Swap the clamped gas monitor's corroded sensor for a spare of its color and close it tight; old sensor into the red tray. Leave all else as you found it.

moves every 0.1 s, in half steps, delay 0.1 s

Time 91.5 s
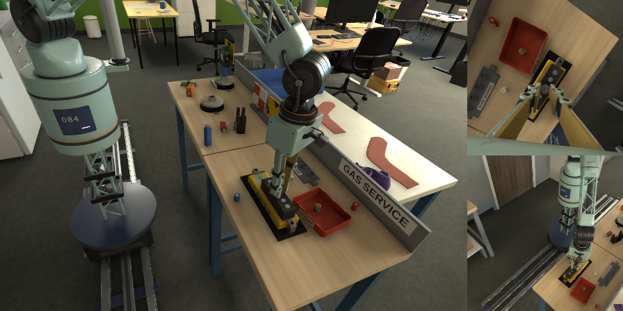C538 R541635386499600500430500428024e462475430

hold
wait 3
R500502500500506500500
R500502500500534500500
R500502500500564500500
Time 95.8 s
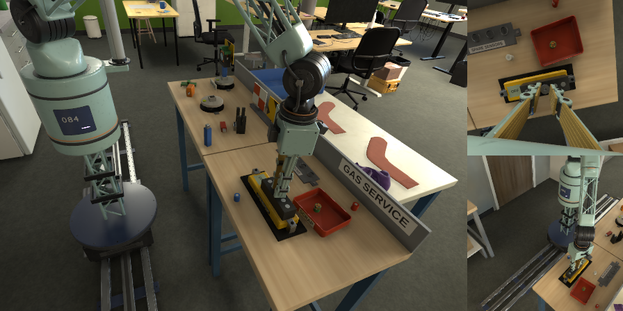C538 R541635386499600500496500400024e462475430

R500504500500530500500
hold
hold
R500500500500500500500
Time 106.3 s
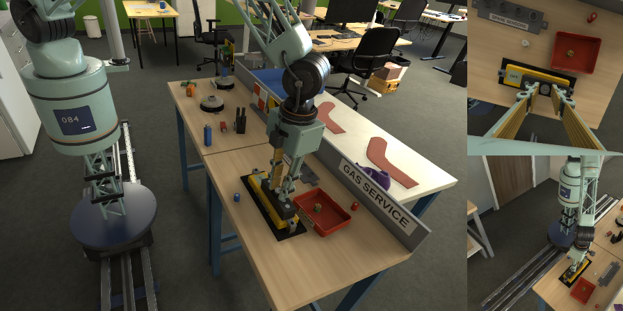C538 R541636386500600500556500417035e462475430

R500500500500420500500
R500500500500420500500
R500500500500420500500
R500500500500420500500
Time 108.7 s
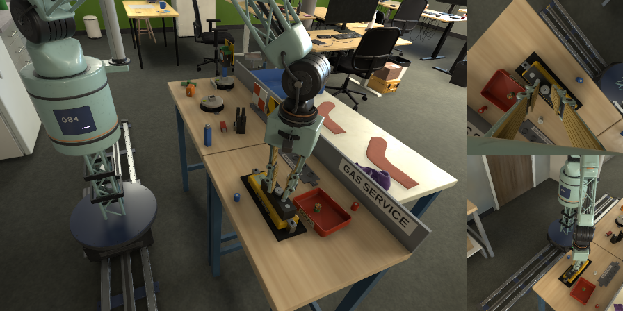C538 R541636386500600501409499541035e462476429

R500500500499434498500
R500500500499468498500
hold
hold
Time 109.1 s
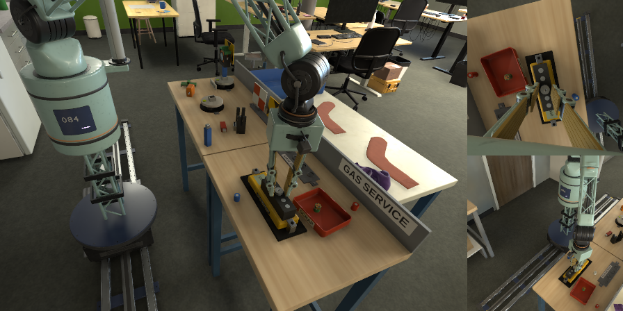C538 R541636386500600500400500496035e462475430

R500500500501500502485
hold
hold
hold
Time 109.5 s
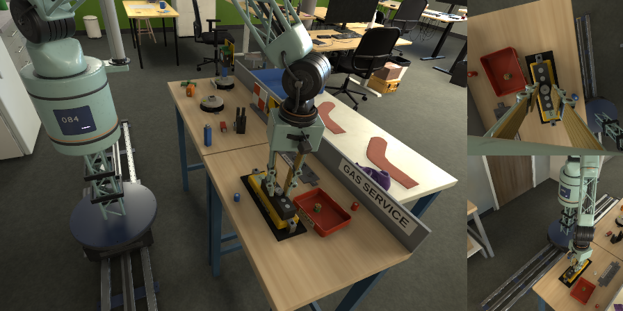C538 R541636386499600501400499496035e462476429

hold
hold
R500500500500504500494
R500500500500532500500
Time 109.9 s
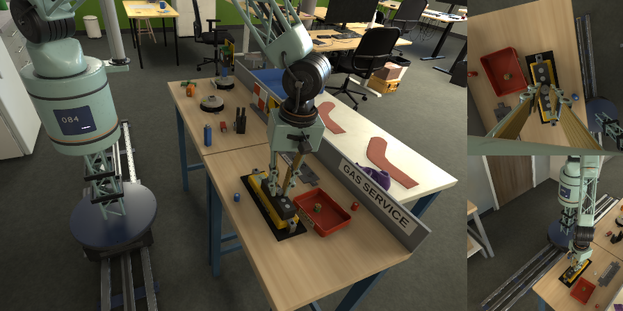C538 R541636386500600501400500496024e462476429

R500500500500564500500
R500500500500578500500
R500500500500580500500
R500500500500580500500
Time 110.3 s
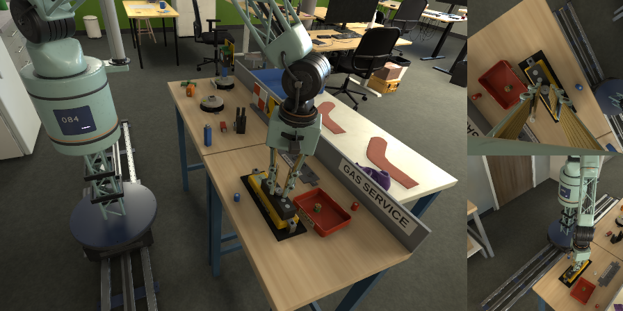C538 R541636386500600501409500542024e462476429

R500500500500580500500
R500500500500580500500
R500500500500580500500
R500500500500580500500
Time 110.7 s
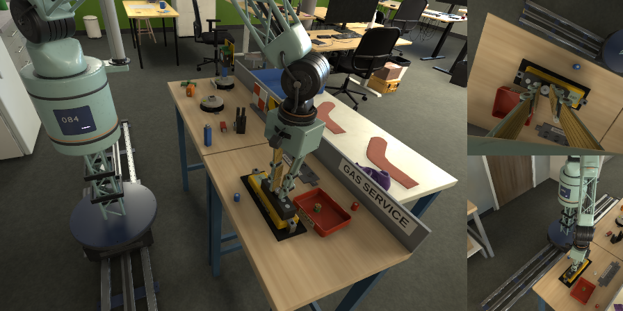C538 R541636386500600501444500583024e462475429

R500500500500580500500
R500500500500580500500
R500500500500580500500
R500500500500580500500
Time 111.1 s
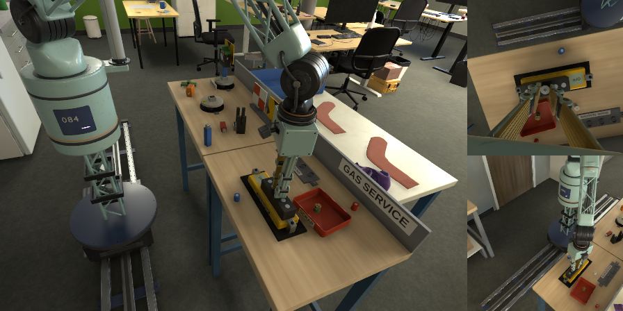C538 R541636386501600500502500600024e462475430

R500500500500580500500
R500500500500580500500
R500500500500580500500
R500500500500582500500
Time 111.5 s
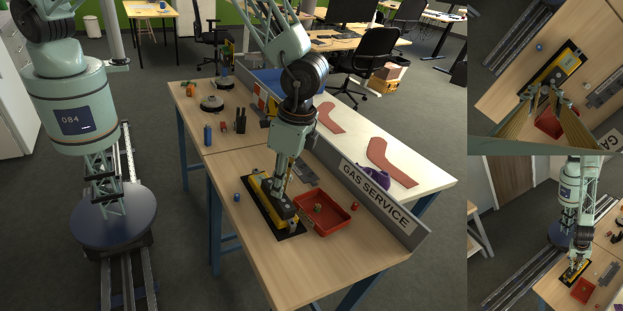C538 R541636386500600500559500581024e462475430

R500500500500580500500
R500500500500580500500
R500500500500580500500
R500500500500580500500
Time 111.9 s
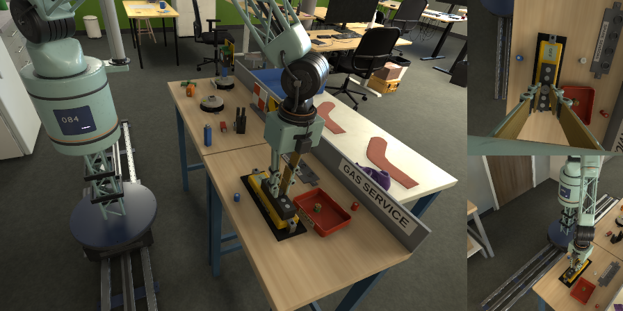C538 R541636386500600499595500532024e462475430

R500500500500580500500
R500500500500580500500
R500500500500582500500
R500500500500582500500
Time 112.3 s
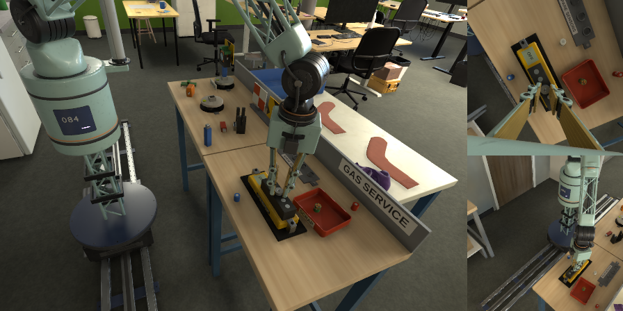C538 R541636386500600499596500471024e462475430

R500500500500580500500
R500500500500578500500
R500500500500580500500
R500500500500580500500
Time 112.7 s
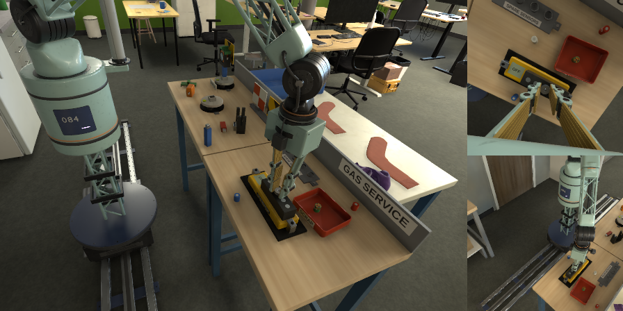C538 R541636386499600499561500421024e462476430

R500500500500580500500
R500500500500580500500
R500500500500580500500
R500500500499566498500
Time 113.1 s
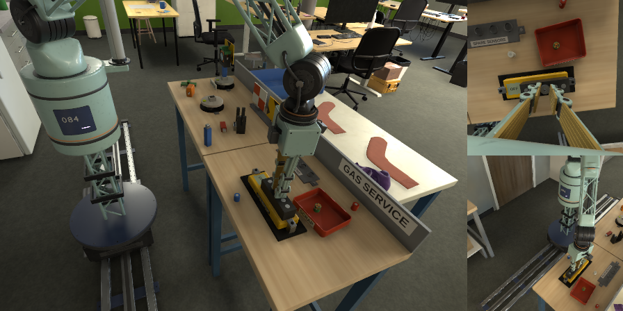C538 R541636386499600500497500400024e463476430

R500500500499534498500
R500500500500508500500
hold
hold
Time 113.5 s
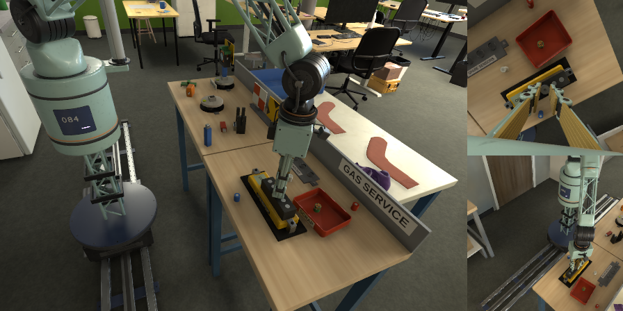C538 R541636386499600500474500403024e462476430

R500500500500500500510
hold
hold
hold
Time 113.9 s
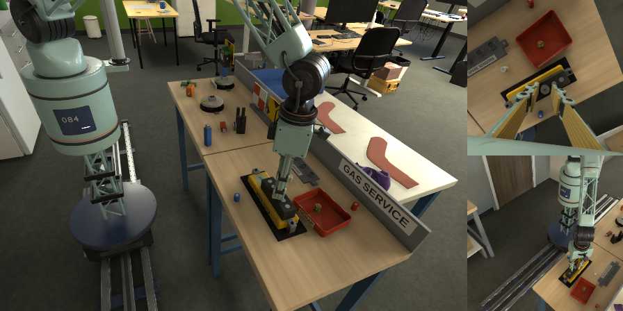C538 R541636386499600500474500403034e462476430

R500500500500484500500
R500500500500452500500
R500500500500428500500
R500500500500420500500
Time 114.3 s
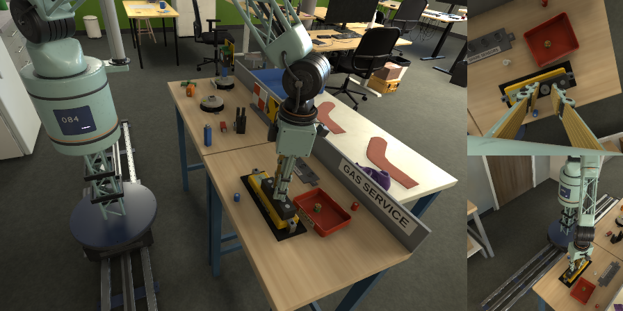C538 R541636386499600500506500400034e462476430

R500500500500418500500
R500500500500420500500
R500500500500420500500
R500500500500420500500
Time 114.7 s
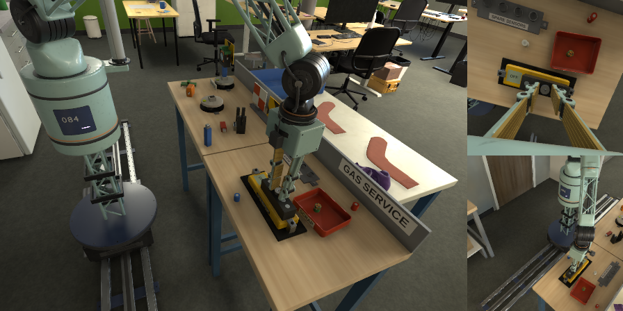C538 R541636386500600499563500422034e462475430

R498500501500420500500
R498500501500420500500
R500500500500420500500
R502500499500420500500
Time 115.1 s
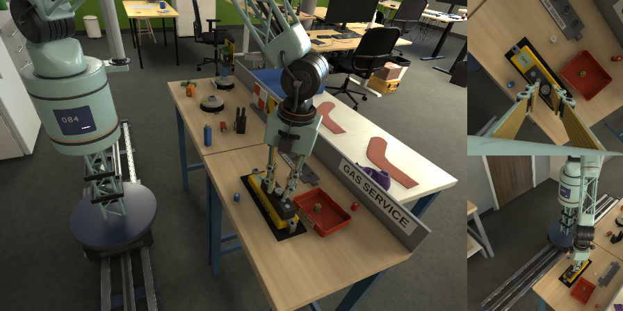C538 R541636386500600499594500465034e462475430

R500500500500420500500
R500500500500420500500
R500500500500420500500
R500500500500420500500
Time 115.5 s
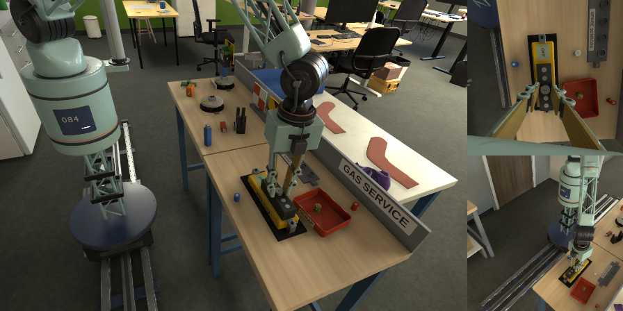C538 R541636386501600500597500526034e462475430

R500500500500420500500
R500500500500420500500
R500500500500420500500
R500500500500420500500
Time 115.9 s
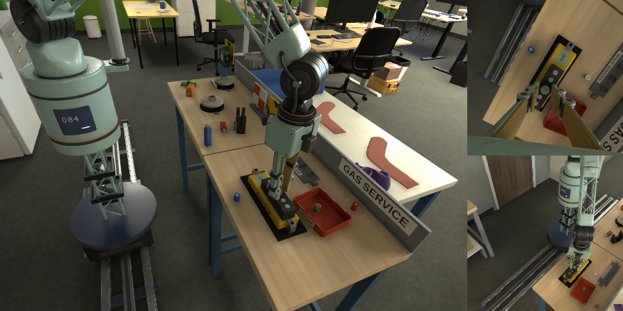C538 R541636386501600500558500582034e462475430

R500500500500420500500
R500500500500420500500
R500500500500420500500
R500500500500420500500
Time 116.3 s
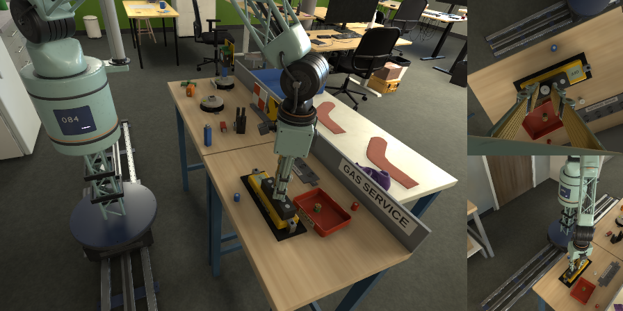C538 R541636386501600501508499600034e462475429

R500500500500420500500
R500500500500418500500
R500500500500420500500
R500500500500420500500
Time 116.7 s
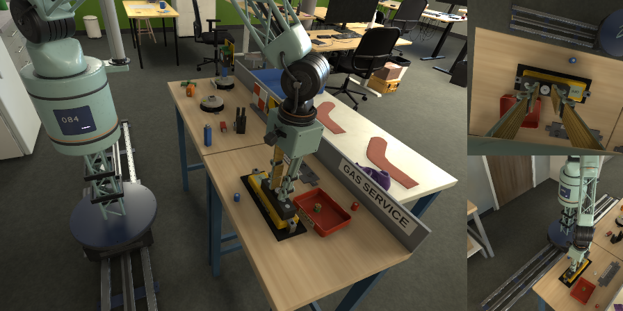C538 R541636386500600501442499582034e462476429

R500500500499420498500
R500500500499420498500
R500500500500420500500
R500500500500420500500
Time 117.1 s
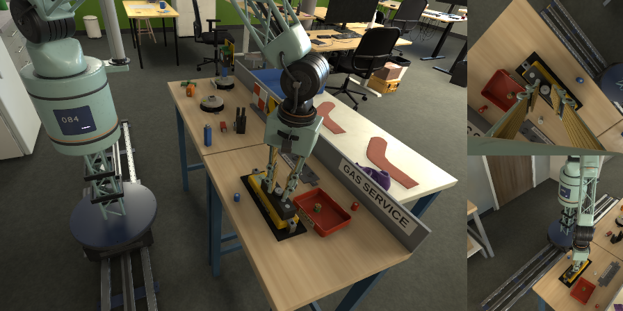C538 R541636386500600501409500541034e462475429

R500500500500424500500
R500500500500450500500
hold
hold
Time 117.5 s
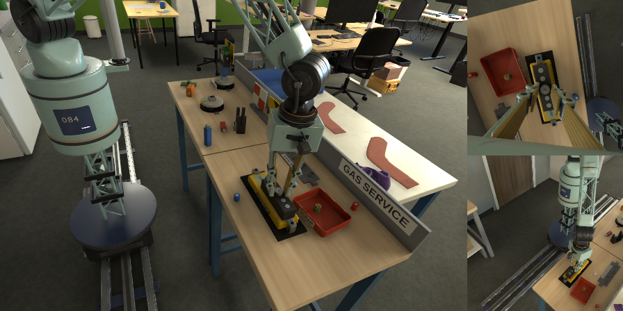C538 R541636386500600501400500496034e462476429

hold
R500500500500500500482
hold
hold
hold
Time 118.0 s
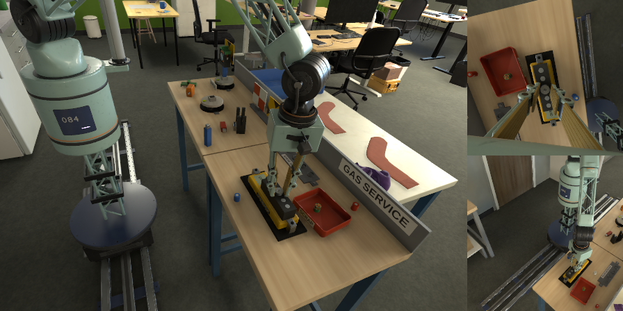C538 R541636386500600501400500496026e462476429

hold
hold
R500500500500516500500
R500500500500548500500
